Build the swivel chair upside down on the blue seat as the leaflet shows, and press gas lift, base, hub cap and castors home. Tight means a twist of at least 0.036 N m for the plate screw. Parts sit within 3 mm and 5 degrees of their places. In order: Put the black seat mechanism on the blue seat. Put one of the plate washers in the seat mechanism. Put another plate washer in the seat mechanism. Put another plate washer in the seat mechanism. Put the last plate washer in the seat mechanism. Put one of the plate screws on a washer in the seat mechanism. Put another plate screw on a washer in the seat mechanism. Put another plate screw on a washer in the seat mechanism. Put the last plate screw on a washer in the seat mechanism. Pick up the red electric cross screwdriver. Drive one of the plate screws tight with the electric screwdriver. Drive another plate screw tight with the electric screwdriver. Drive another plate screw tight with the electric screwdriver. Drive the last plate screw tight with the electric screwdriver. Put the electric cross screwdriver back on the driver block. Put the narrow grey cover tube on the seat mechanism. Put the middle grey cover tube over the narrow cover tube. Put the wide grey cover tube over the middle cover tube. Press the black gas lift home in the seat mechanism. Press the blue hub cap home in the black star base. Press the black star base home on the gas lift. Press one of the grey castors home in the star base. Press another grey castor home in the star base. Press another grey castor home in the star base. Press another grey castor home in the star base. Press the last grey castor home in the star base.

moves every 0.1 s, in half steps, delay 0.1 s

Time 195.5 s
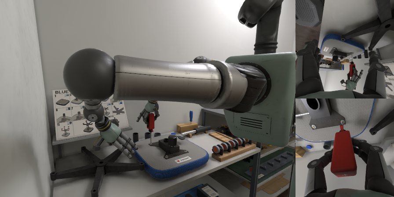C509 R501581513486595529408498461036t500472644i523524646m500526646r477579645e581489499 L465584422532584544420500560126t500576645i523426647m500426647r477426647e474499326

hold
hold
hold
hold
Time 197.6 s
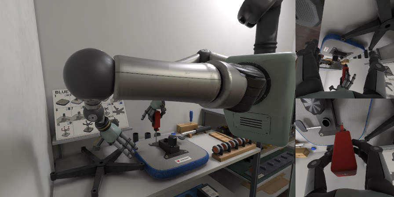C509 R511573494484595528410498457035t500472644i523524646m500526646r477579645e586478499 L465584422532584544420500560126t500576645i523426647m500426647r477426647e474499325

R553494401498504499500e489470472
R546498416498504499500e488468468
R537500435e486474469
R526500458e489488480
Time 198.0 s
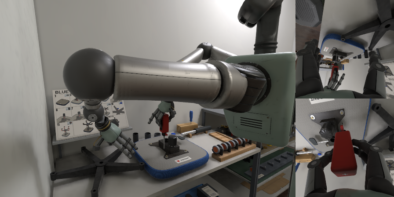C509 R521573474485595528409498459035t500472644i523524646m500525646r477579645e585470493 L465584422532584544420500560126t500576645i523426647m500426647r477426647e474499326

R515500478e494498491
hold
hold
hold
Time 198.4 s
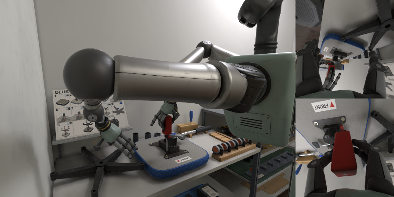C509 R524573470485595528409498460035t500472644i523524646m500525646r477579645e584468490 L465584422532584544420500560126t500576645i523426647m500426647r477426647e474499326

R504496499500502500500
hold
R502498499
hold
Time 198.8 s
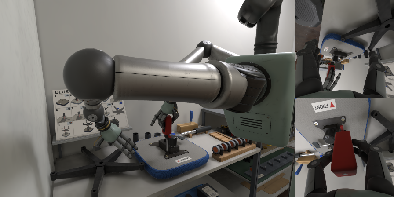C509 R524573470486595528408498460035t500472644i523524646m500525646r477579645e584468490 L465584422532584544420500560126t500576645i523426647m500426647r477426647e474499326

R502502499
R501508498
R501514498
R501518498498500501500
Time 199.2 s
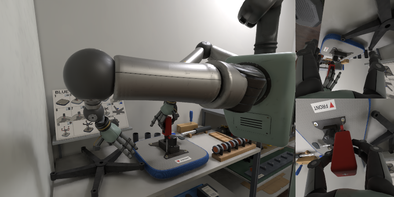C509 R524575470486595528408498460035t500472644i523524646m500525646r477579645e583469490 L465584422532584544420500560126t500576645i523426647m500426647r477426647e474499326

R502514499
R502508499
R504504499
R504504499
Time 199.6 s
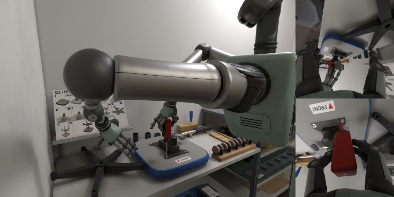C509 R523578470486595527408498460035t500472644i523524646m500526646r477579645e582471491 L465584422532584544420500560126t500576645i523426647m500426647r477426647e474499326

R502504499
R502506499
R504506499
R504506499
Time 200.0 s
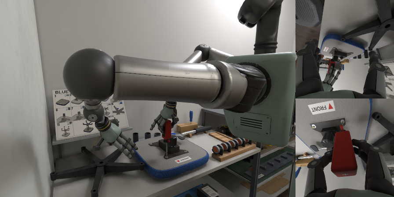C509 R523580470486595528408498460035t500472644i523524646m500526646r477579645e581473491 L465584422532584544420500560126t500576645i523426647m500426647r477426647e474499326

R504510499
hold
R504512499
hold
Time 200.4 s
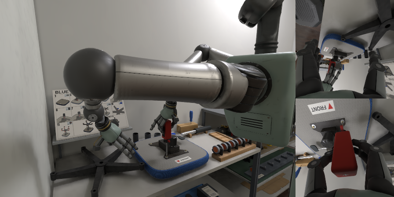C509 R523580469485595528408497460035t500472644i523524646m500526646r477579645e581473491 L465584422532584544420500560126t500576645i523426647m500426647r477426647e474499326

hold
hold
hold
hold
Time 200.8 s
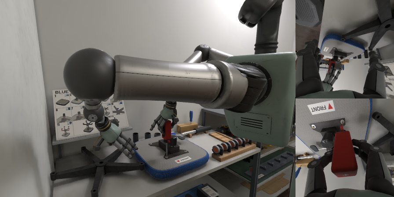C509 R523580469485595528408497460035t500473644i523524646m500526646r477579645e581473491 L465584422532584544420500560126t500576645i523426647m500426647r477426647e474499326

hold
hold
hold
hold
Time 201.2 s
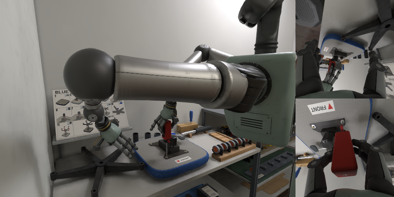C509 R523580469486595528408498460035t500473644i523524646m500526646r477579645e581473491 L465584422532584544420500560126t500576645i523426647m500426647r477426647e474499326

hold
hold
R504508499
hold
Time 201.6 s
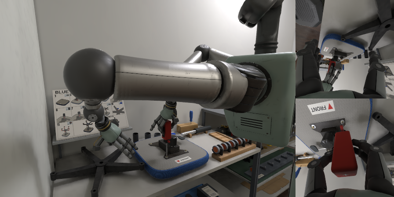C509 R523581469486595528408498460035t500473644i523524646m500526646r477579645e581473491 L465584422532584544420500560126t500576645i523426647m500426647r477426647e474499326

hold
R504508499
hold
hold
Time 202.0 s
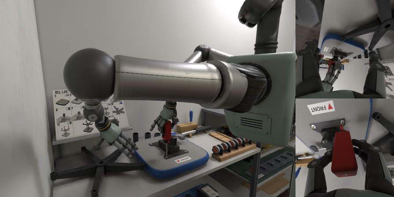C509 R523581469486595528408498460035t500473644i523524646m500526646r477579645e580473491 L465584422532584544420500560126t500576645i523426647m500426647r477426647e474499326

R504508501
hold
hold
hold
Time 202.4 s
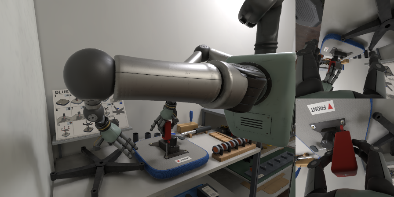C509 R523581470486595528408498460035t500473644i523524646m500526646r477579645e580474491 L465584422532584544420500560126t500576645i523426647m500426647r477426647e474499326

hold
hold
hold
R504508499
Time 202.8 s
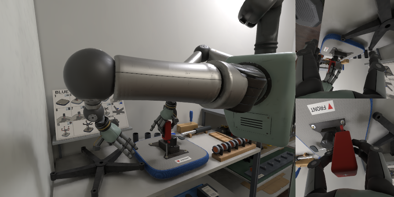C509 R523581470486595528408498460035t500473644i523524646m500526646r477579645e580474491 L465584422532584544420500560126t500576645i523426647m500426647r477426647e474499326

hold
hold
hold
hold
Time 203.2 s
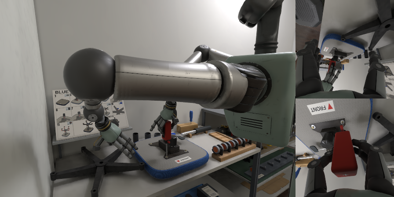C509 R523581470486595528408498460035t500473644i523524646m500526646r477579645e580474491 L465584422532584544420500560126t500576645i523426647m500426647r477426647e474499326

hold
hold
hold
hold
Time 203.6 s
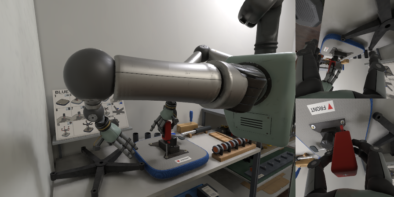C509 R523581470486595528408498460035t500473644i523524646m500526646r477579645e580474491 L465584422532584544420500560126t500576645i523426647m500426647r477426647e474499326

hold
hold
hold
hold
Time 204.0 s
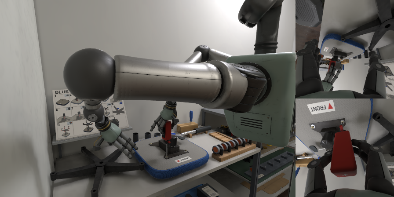C509 R523581470485595527409498459036t500472644i523523646m500526646r477579645e580474491 L465584422532584544420500560126t500576645i523426647m500426647r477426647e474499326

hold
hold
R504506499
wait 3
R504506499
hold
hold
R504506499500502500500
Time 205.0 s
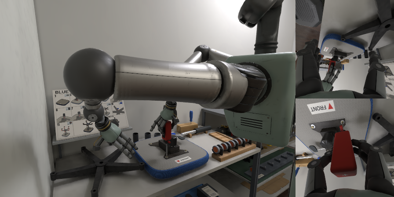C509 R523581470485595527409498459035t500472644i523523646m500526646r477579645e580474491 L465584422532584544420500560126t500576645i523426647m500426647r477426647e474499326

R504506499500500500500
R504504499498498501500
R502502499498496501500
R502500499500494500500
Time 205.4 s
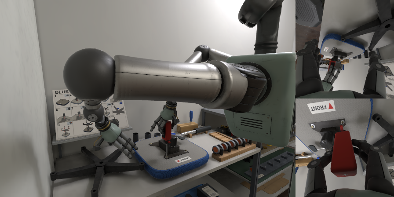C509 R523581469485595527410498457035t500472644i523524646m500526646r477579645e581474491 L465584422532584544420500560126t500576645i523426647m500426647r477426647e474499326

R502498499500494500500
R502494499
R502488499
R504476499
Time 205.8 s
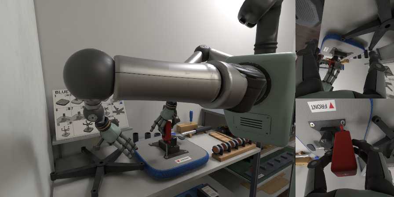C509 R523581469484595526412498453035t500472644i523524646m500526646r477579645e581473492 L465584422532584544420500560126t500576645i523426647m500426647r477426647e474499326

R508466500e515476500
R526460497498500499500e524472504
R547456498495502497500e537472515
R574460507495504497500e556474531
